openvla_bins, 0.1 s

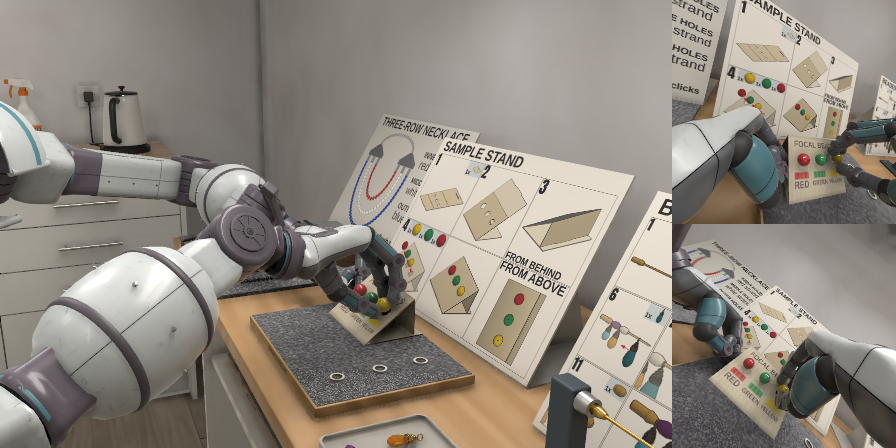R 60 108 943, 54 73 42, 65 -68 34, 12, tips 21 42 153, 30 74 155, 5 73 154. L 37 122 1052, 30 75 -59, -93 9 -36, 0, tips 30 -54 100, 26 -59 154, 8 -55 93. Base. Camera 419, 0 -97 -26

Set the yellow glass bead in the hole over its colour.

128 128 128 128 128 128 0 128 128 128 128 128 128 128 128 128 128 128 128 128 128 128 0 128 128 128 128 128 128 128 128 128 128 128 128
